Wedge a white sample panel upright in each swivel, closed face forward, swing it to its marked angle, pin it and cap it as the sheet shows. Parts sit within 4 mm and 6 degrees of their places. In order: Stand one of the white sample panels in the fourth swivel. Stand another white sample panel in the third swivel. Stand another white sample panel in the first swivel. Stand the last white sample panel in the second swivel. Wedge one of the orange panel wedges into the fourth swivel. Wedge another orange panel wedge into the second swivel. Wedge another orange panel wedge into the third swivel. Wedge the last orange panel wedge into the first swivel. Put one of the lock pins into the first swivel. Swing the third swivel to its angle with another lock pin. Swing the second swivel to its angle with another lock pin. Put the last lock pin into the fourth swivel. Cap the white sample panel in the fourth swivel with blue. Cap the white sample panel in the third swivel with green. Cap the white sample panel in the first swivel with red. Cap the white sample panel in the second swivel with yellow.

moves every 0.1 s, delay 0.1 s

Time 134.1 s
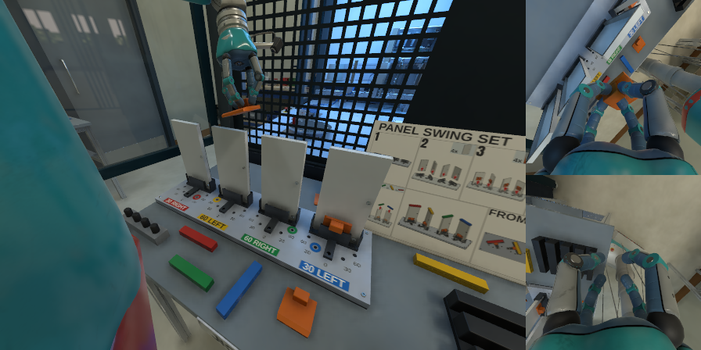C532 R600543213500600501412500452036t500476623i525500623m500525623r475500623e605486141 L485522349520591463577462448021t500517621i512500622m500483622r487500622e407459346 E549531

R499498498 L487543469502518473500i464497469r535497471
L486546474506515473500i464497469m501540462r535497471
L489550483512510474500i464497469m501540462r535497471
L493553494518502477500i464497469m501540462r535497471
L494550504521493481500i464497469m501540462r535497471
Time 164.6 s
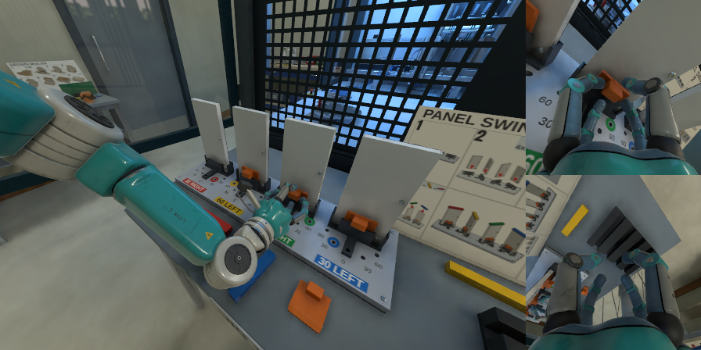C537 R598542257499600501439500421036t500476623i525500623m500525623r475500623e632484193 L512576329559510580506401508040t500525623i525500623m500471624r475500623e427527309 E525537

L496492480488492510500m500504499e502498501
L504496478481490514500m500505499e511500499
L510500475477492517500m500504499
L512502473475494518500
L512502472474496518500
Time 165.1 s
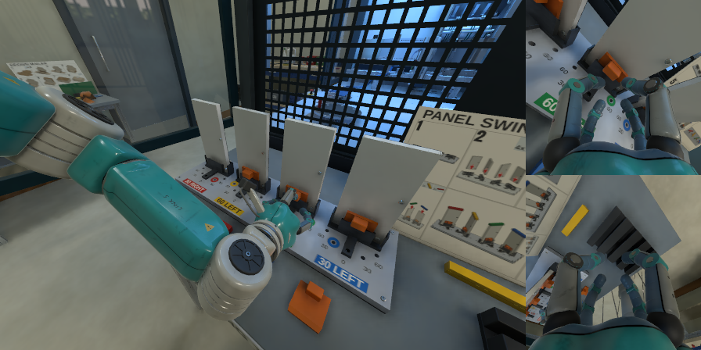C537 R598542257499600501439500421036t500476623i525500623m500525623r475500623e632484193 L513575317541546579525411539037t500525623i524500623m500474623r475500623e433526309 E525537

L511501471473498518500
L510499471473500518500
L508498471473501518500
L506498471472501517500
L505496471471502516500
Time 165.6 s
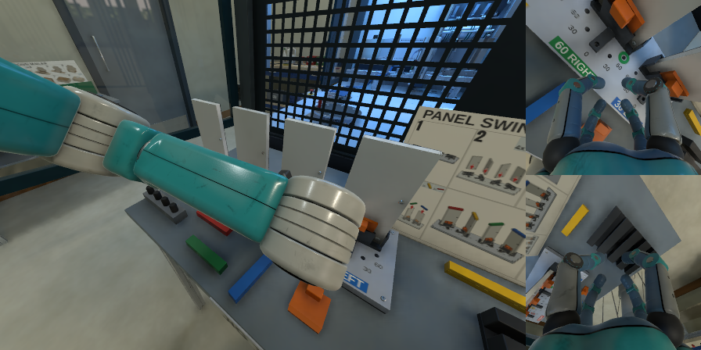C537 R598542257499600501439500421036t500476623i525500623m500525623r475500623e632484193 L517576301516588546548453574036t500525623i524500623m500475623r475500623e444525308 E525537

L504495472471502515500
L502496474472502514500
L501498478473502512500
L501499483476502510500e511504492
L500501490482501507500
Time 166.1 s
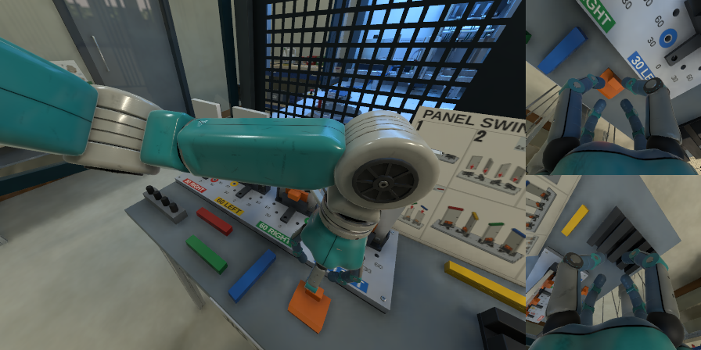C537 R598542257499600501439500421036t500476623i525500623m500525623r475500623e632484193 L518575287492600496556508582036t500525623i524500623m500475623r475500623e453525304 E525537

L500503495488501504500
L500502499493500502500
L500501499
L499500499499500500500
hold
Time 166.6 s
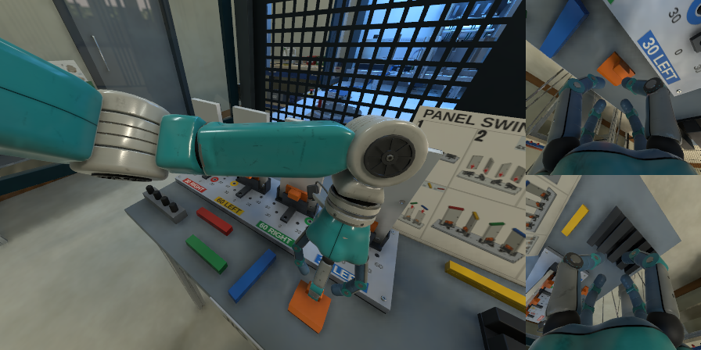C537 R598541257499600501439500421036t500476623i525500623m500525623r475500623e632484193 L518577285486597480556525579036t500525623i524500623m500475623r475500623e454526303 E525537

hold
L500499500
hold
hold
L500506499500500501500t500502500i502500500m500498500r498500500
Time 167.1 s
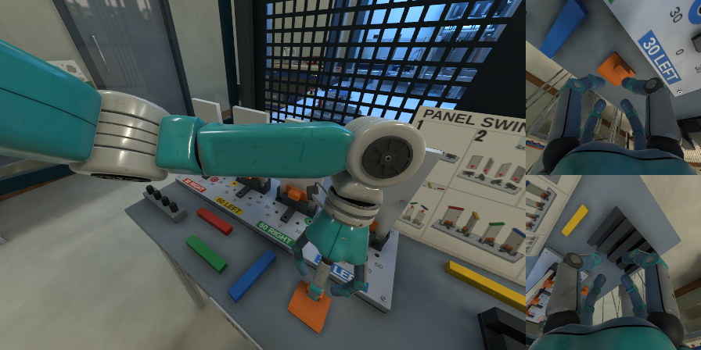C537 R598541257499600501439500421036t500476623i525500623m500525623r475500623e632484193 L518577285485597479556525579036t500525623i524500623m500475623r475500623e454526303 E525537

L500514499500500502500
L499519499
L499520500
L499520499
L500517499500499500500
